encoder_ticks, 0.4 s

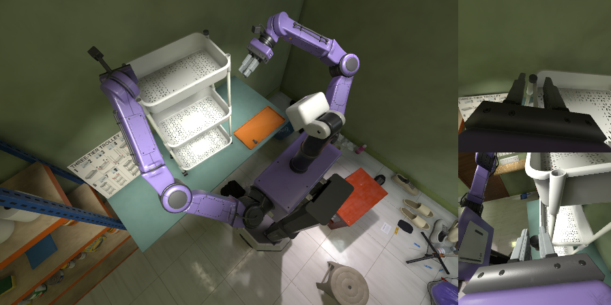R joints 146 53 66 90 11 -87 156, 459 -124 641, 4 83 -55, 100 -4 1, 21. L joints 132 38 91 56 75 77 -15, 676 273 763, 88 -25 -41, -27 -96 0, 38. Torso joints 827. Base. Camera 10 379 1259, 33 -29 -90, -70 -72 -2
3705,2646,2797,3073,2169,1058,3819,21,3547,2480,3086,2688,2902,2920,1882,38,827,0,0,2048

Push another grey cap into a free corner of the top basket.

3716,2579,2859,2930,2305,1053,3846,0,3547,2480,3087,2688,2902,2920,1882,38,827,0,0,2048
